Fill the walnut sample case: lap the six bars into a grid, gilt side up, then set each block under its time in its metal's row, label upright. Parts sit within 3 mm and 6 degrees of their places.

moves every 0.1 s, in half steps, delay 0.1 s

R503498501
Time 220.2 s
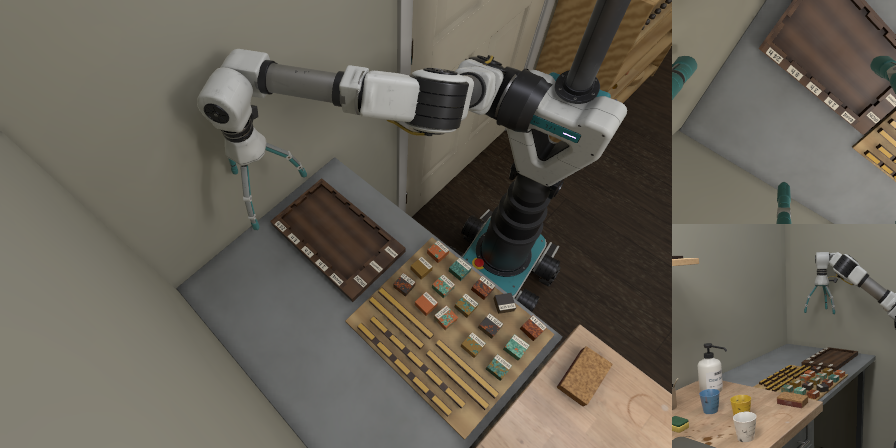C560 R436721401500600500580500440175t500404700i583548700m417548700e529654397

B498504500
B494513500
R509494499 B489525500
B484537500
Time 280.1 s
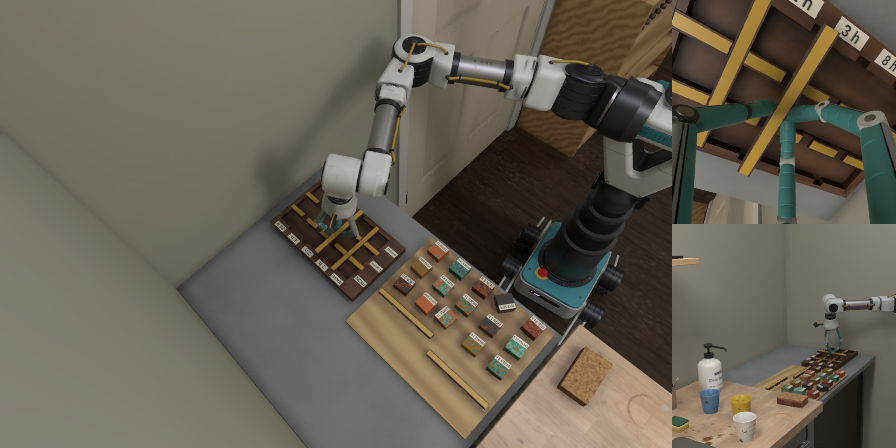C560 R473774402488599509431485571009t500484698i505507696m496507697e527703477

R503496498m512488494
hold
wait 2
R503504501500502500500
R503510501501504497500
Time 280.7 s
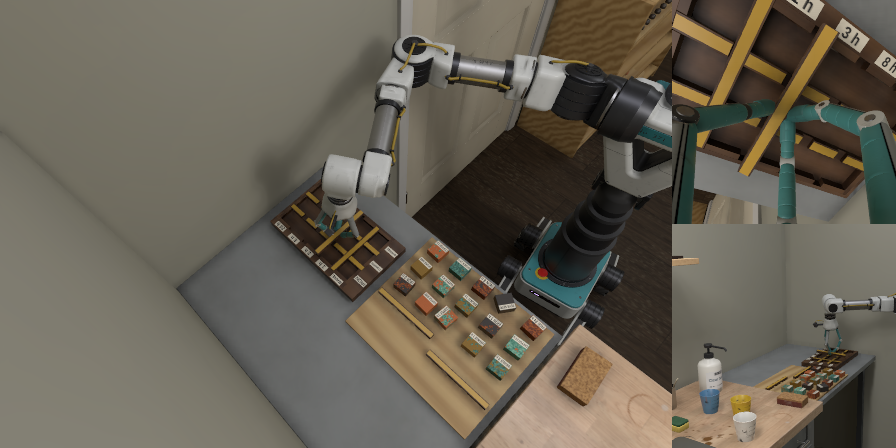C560 R473774401488599509431485571008t500484698i505507696m496507697e527703476

R503514501
R503514501
R504508502
R505504504
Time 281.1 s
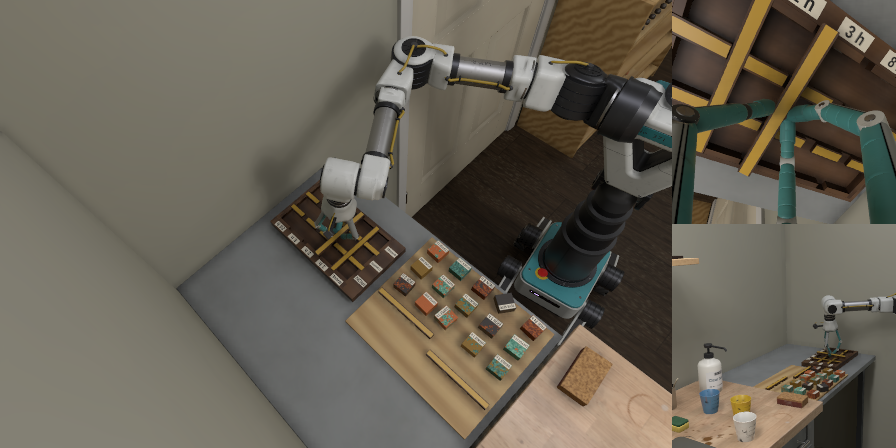C560 R473776401489599509432486572008t500484698i505507696m496507697e526703476

R505502504
R506502501
R506502498
R508500497
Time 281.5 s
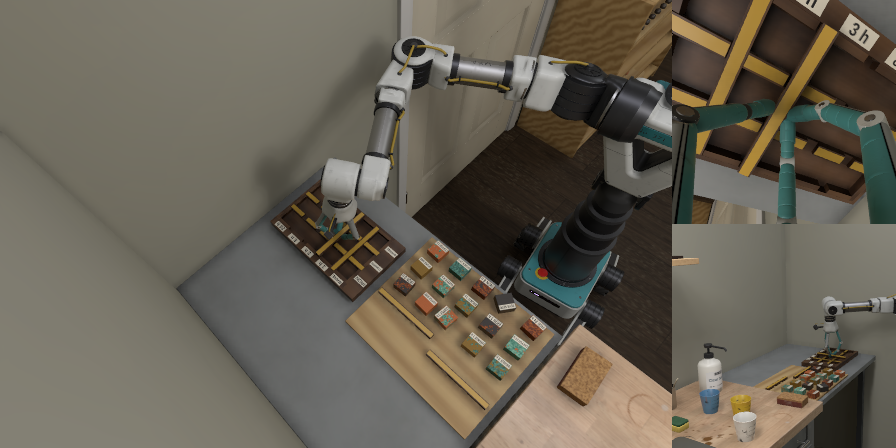C560 R474778402489599509433486572008t500484698i505507696m496507697e526704476

hold
R506498498
hold
hold
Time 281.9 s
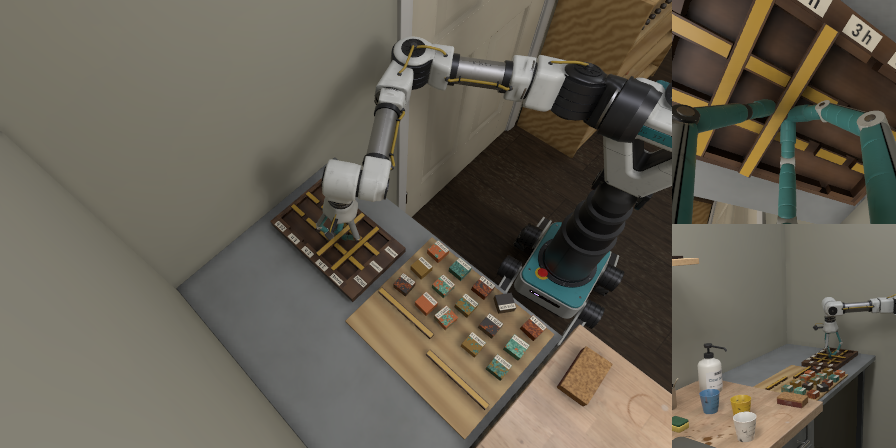C560 R474778402489599509433486572009t500485698i505507696m496507697e526704476

R501500502493500490500i489489495m511486493
R498502504488500482500
R495504503487500480500
R496502501489500483500
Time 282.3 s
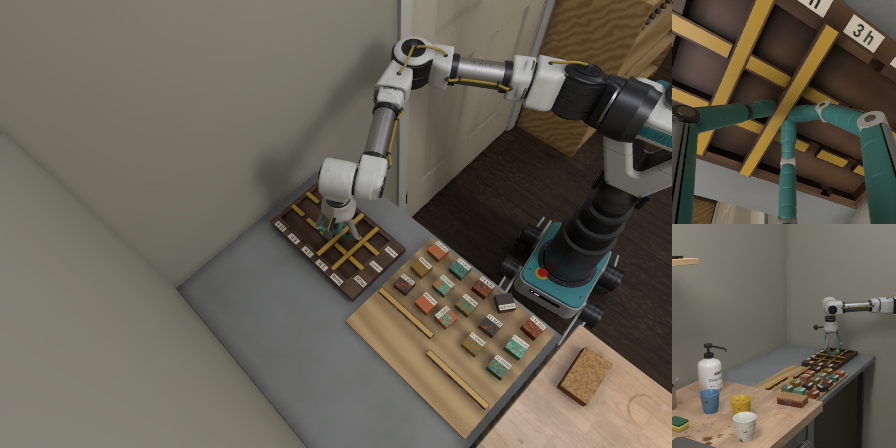C560 R474778402494600507432491573009t500485698i505507697m496507697e526704476

R496500500492500491500
R497498502494500494500
R500498504
R505498504
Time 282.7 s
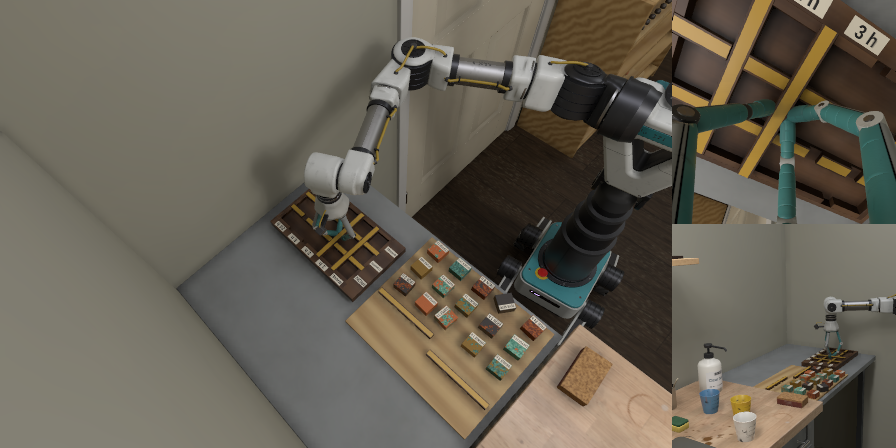C560 R473779402501600501432500573008t500484699i505507697m496507697e526705476

R507498503
R507500500
R504502500499500498500
R502504499
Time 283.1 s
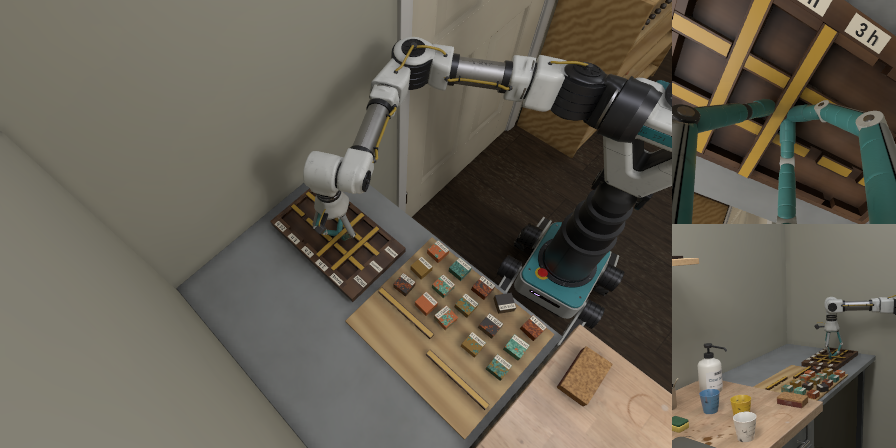C560 R473780402502600500432501573008t500484699i505507697m496507696e527705477

R502504499
hold
hold
hold
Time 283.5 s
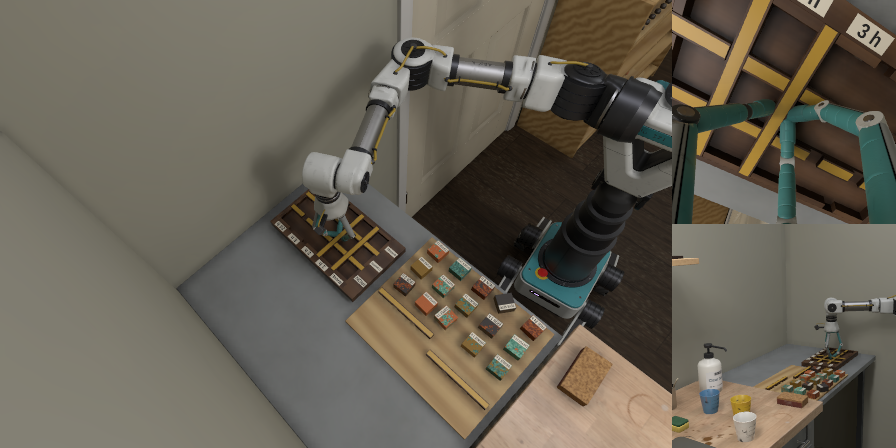C560 R473781402503600500432502573008t500484699i505507697m496507696e526705477

Rt500512496i492492496m509490495
Rt500504499i497497499m503497499
Rt500499500i501500500m499500500
Rt500499500i501500500m499500500
Rt500498500i502500500m499500500
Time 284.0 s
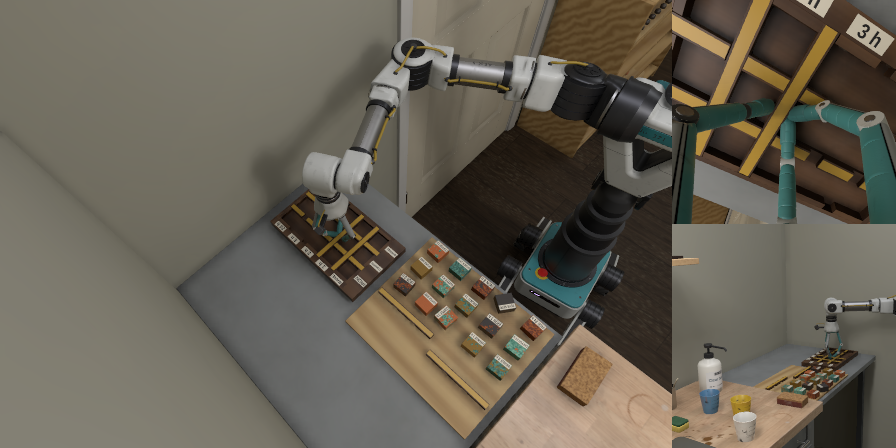C560 R473781402503600500432502573012t500483699i506508697m495508697e526705477

Rt500498500i502501500m498501500
Rt500497500i503501500m497501500
hold
Rt500498500i501500500
hold
R503492501
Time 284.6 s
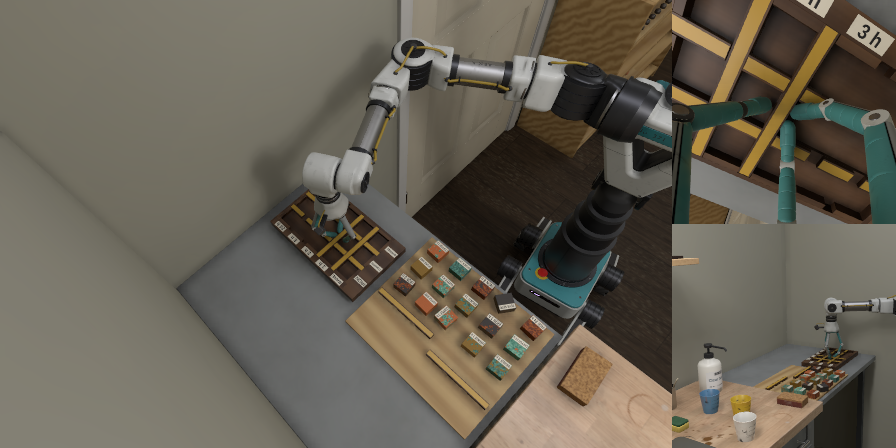C560 R473781402503600500432502573018t500479699i509509697m492509697e526705476

R503468501t500501500
R508444495500496500500
R533432459500478500500t500502500i505501501m495501501e495476474
R561438418500458500500i507501502m493501502e492472451
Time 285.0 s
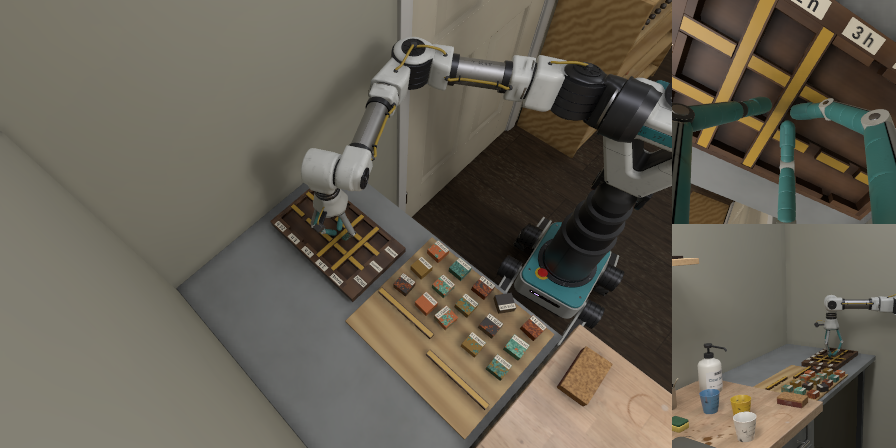C560 R474775401503600500431502572018t500480699i509509697m491509697e527704477

R584458383500442500500t500500501i507501502m493501502e489472431
R596476369500436500500e489478417
R600490364498436501500m498500500e489482414
R602494363497436499500i501500500e494484406
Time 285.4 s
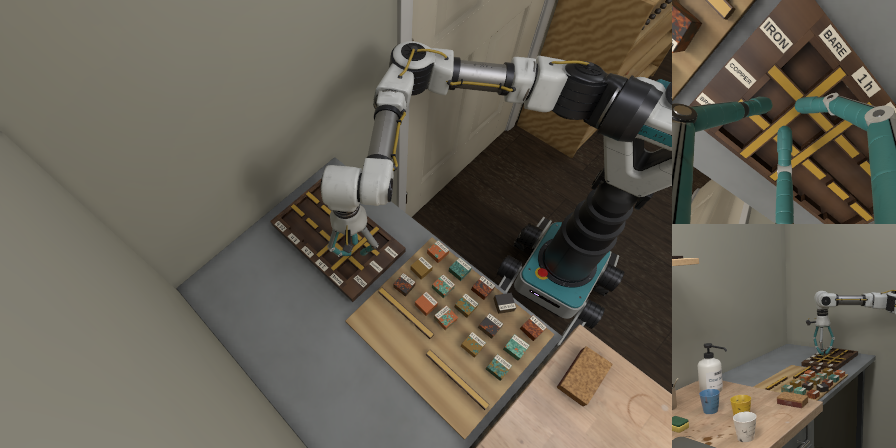C560 R487769382502600501411502546026t500480700i516510699m484510699e525700467

R602496363497436499500m499500500e498486398
R602496363497436499500e503486391
R602498363498436501500
R602498363498436501500
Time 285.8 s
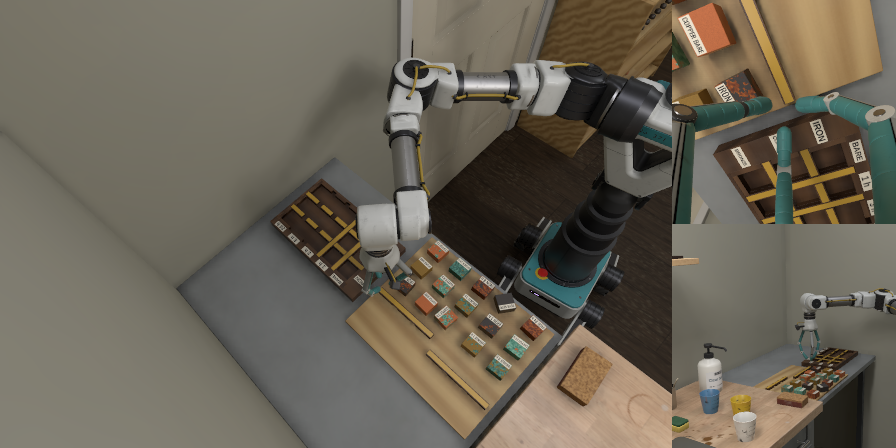C560 R503769358502600501400502510027t500480700i517510699m483510699e524696450

R602498363498436501500
R602498363497436499500e529498376
R602496363497436499500e539496370
R600498364497436502500e546502372
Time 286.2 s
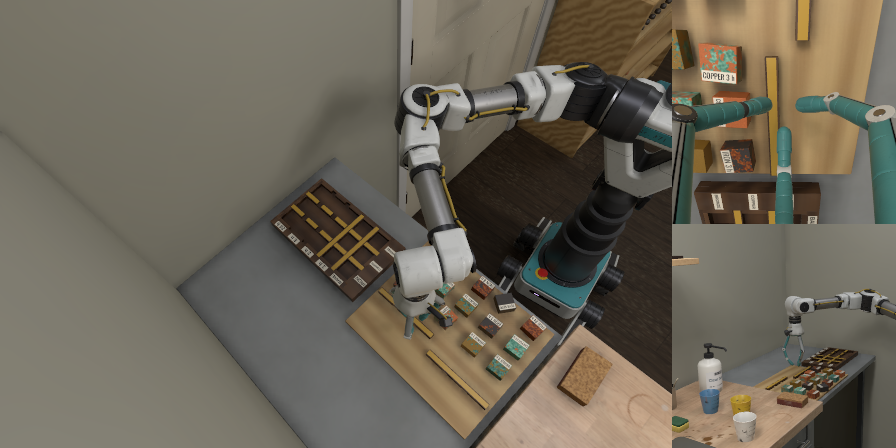C560 R520769334502600501404502472027t500480700i517510699m483510699e528695428

R595502371497440502500e551510376
R587510381497444502500e555512386
R570520407498454501500
R552528433498464501500
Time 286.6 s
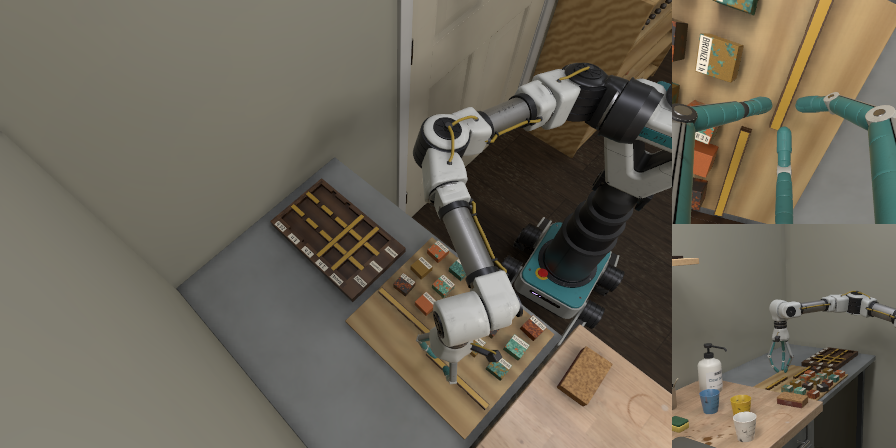C560 R535770312501600501420501440027t500480700i517510699m483510699e536695407

R531522463498478501500
hold
hold
R503498501
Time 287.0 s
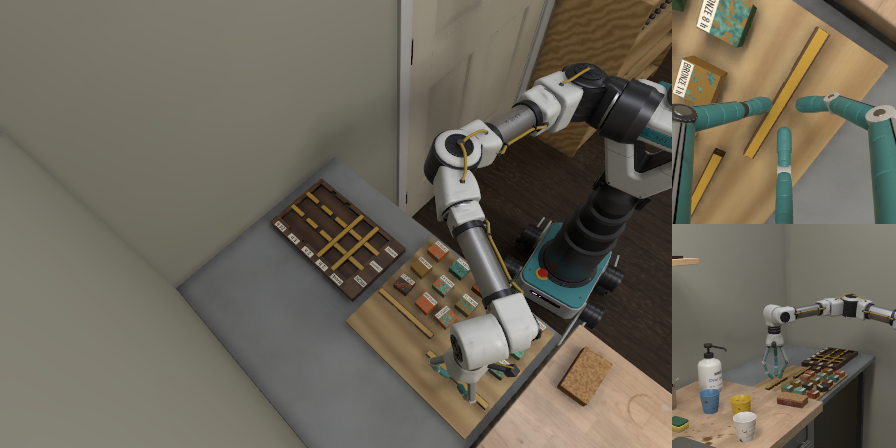C560 R540774306500600500428500431027t500480700i517510699m483510699e541698398

hold
hold
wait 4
R502516503t500499500i501501500m499501500
R502532503
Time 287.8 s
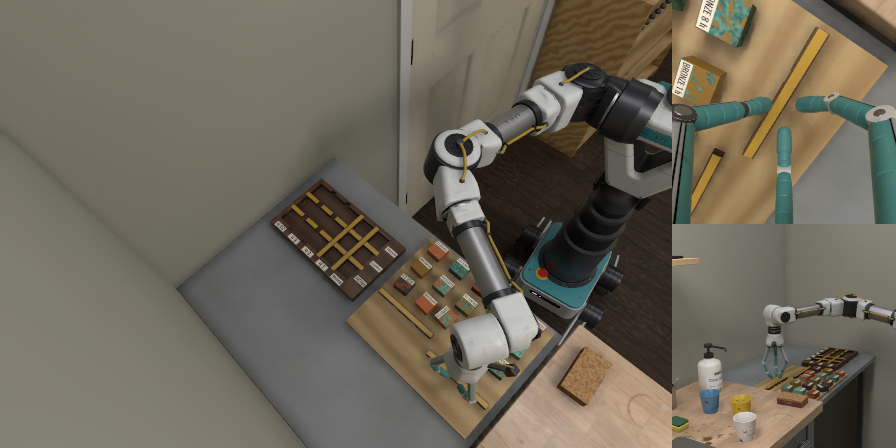C560 R540774306500600500428500431027t500480700i517510699m483510699e541698398

R502538503t500499500
R503532501
R504522500
R504514500
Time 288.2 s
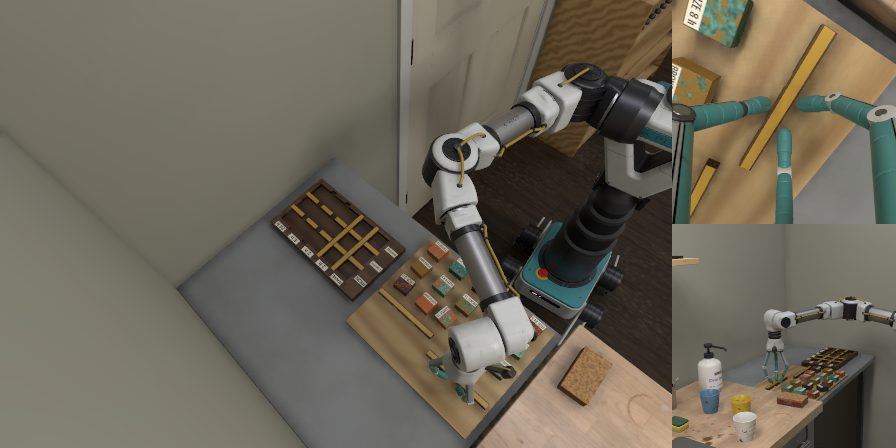C560 R540780306500600500428500431029t500479700i518511699m482511699e540701398

hold
R503502501
hold
hold
Rt500506500i496497500m503497500
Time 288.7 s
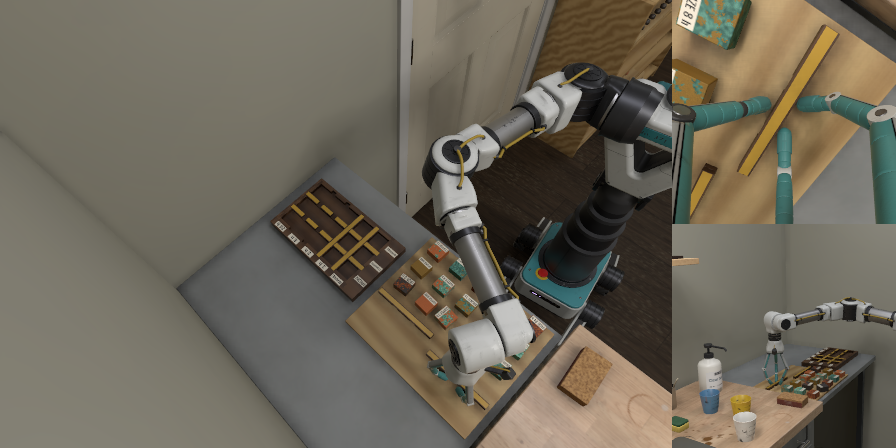C560 R540782306500600500428500431029t500479700i518511699m482511699e540702398

hold
Rt500506500i496498500m503498500
Rt500501499i501500500m504498500
Rt500502499i500499500m500499500
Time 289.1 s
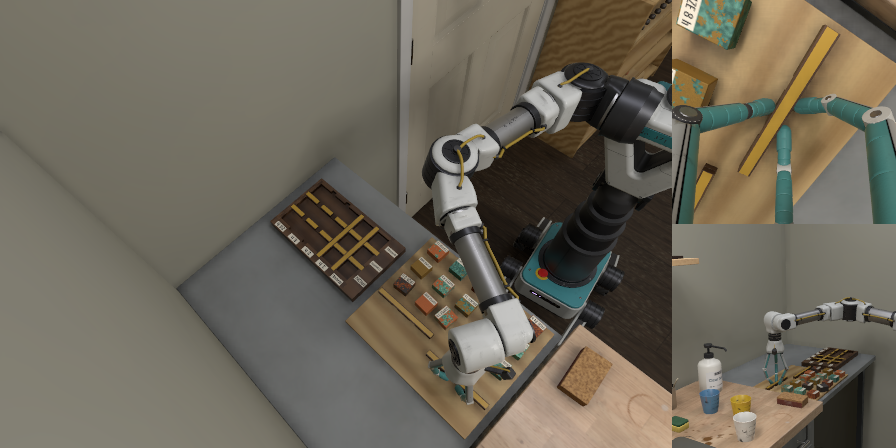C560 R540782306500600500428500431022t500484700i515509700m485509699e540702398

Rt500508497i492494497m507495497
Rt500515496i483490494m513491495
Rt500518493i480487491m518488492
R504484502t500519493i488488494m512488494
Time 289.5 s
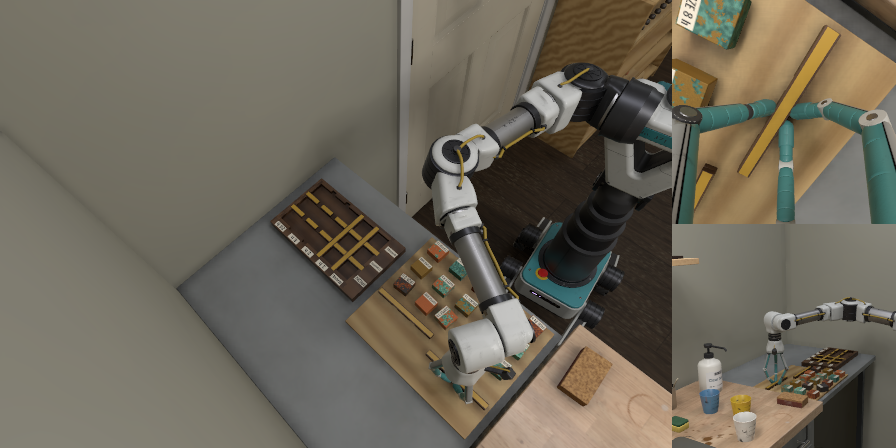C560 R540782306500600500428500431011t500485699i505508697m493508697e540702398

R504460502t500517494i496488497m506488496
R490438518500508500500i497486497m506487496e495468518
R468430550501522502500
R444440582502536503500i497485496m505486496
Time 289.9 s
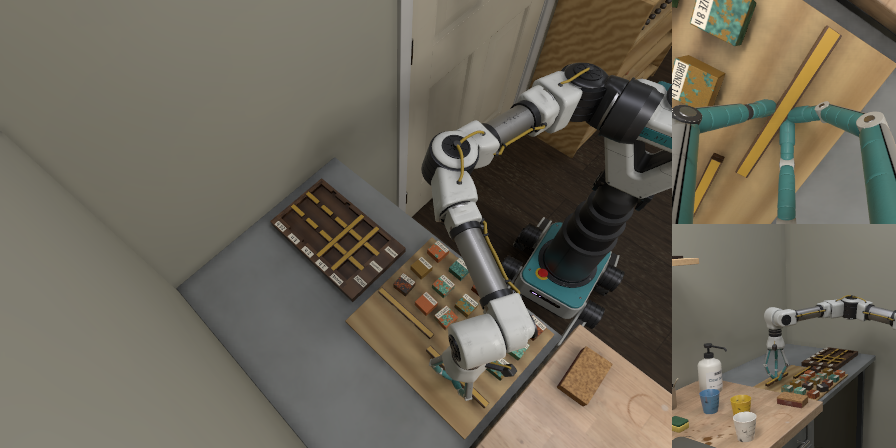C560 R539775307500600500426500432009t500485699i504507697m494507697e540700399

R425462608502546503500
R417480618503550505500i489490495m511490495e452490605
R413490623502552506500e456490612
R414494625502554506500
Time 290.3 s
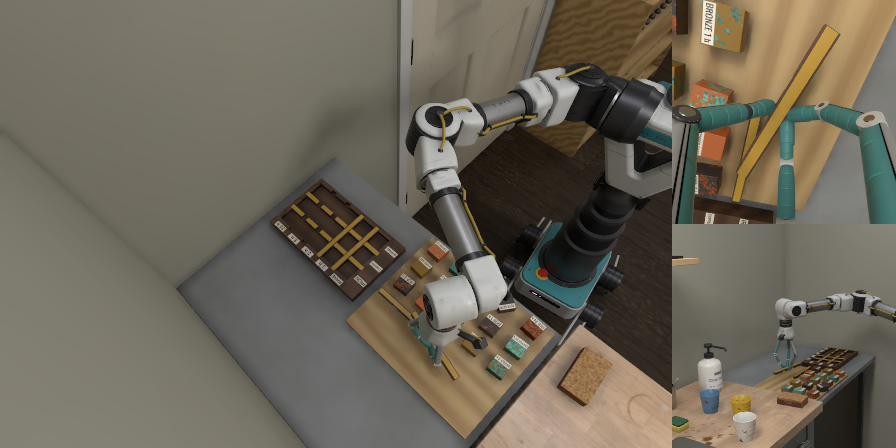C560 R526769325498600501411498454009t500485699i504507696m495507697e532695414

R414496625502554506500
R414498625503552505500i491489494
R413500623503552505500e479508604
R413498623502552506500e484506604
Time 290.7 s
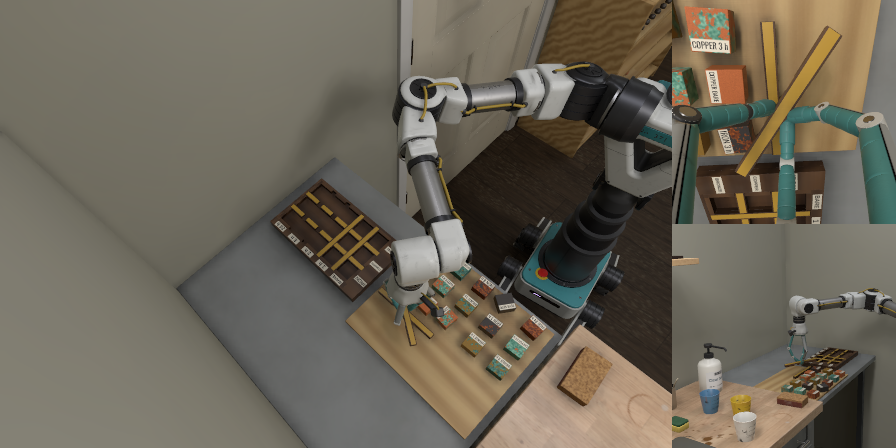C560 R510769346495600503401496484009t500485699i504507696m495507697e526695434

R414496625500552507500
R414496625500552507500
R414496625500552507500
R414498625500552507500
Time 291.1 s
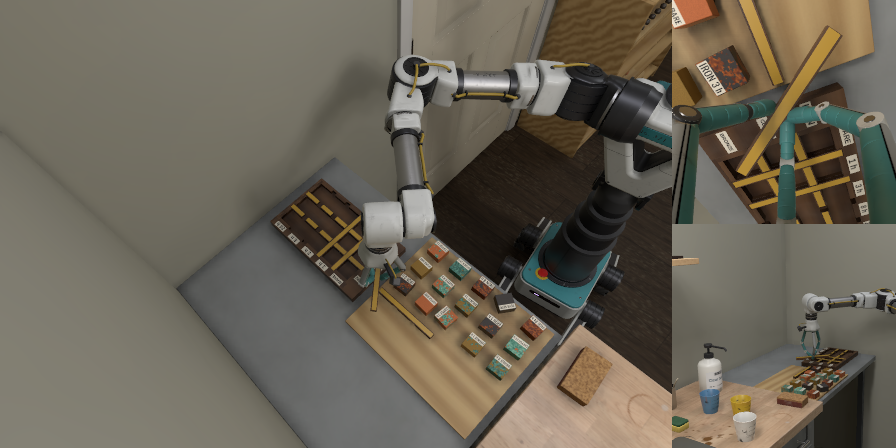C560 R495769368493600504401492515009t500485699i504507696m495507697e524696452

R414498625500552507500i491488495m511489494e504518583
R414498625500552507500e508516578
R414498625498552508500e509516573
R416500621498552508500e510520567
